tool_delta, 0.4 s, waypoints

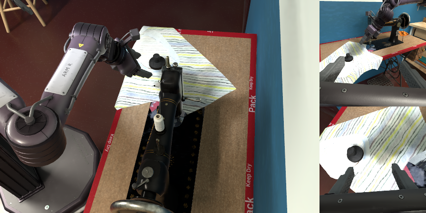R -124 728 677, 46 81 38, 44 16 -88, 75. L -452 603 886, 74 21 -64, -66 7 -75, 110. Camera 851, -7 82 57, 100 9 0

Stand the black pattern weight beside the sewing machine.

R515415568478506498495 L500499499500500500500
